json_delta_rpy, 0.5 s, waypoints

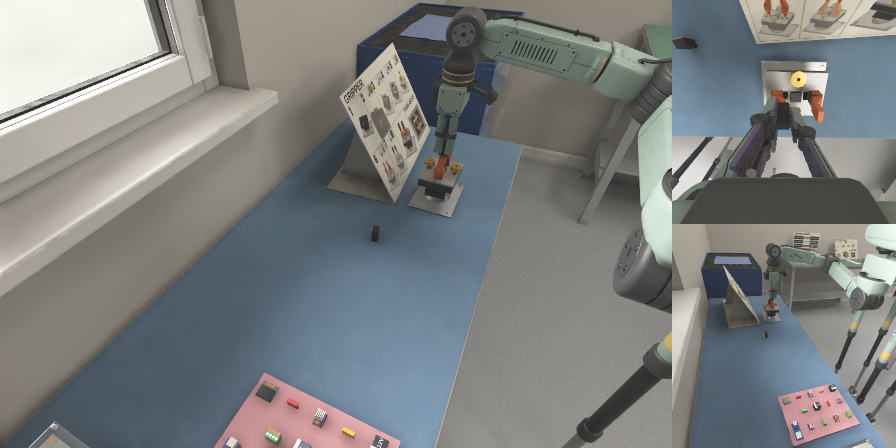R 618 -332 168, 0 -1 -100, 10 -100 1, 15. Base. Camera 405 480 627, 41 -63 -66, -85 -53 -2

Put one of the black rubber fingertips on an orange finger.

{"arm": {"position": {"x": -0.1, "y": -0.2, "z": -6.1}, "grip": 0.23}, "base": {"forward": 0.0, "left": 0.1, "turn_left": 0.0}}
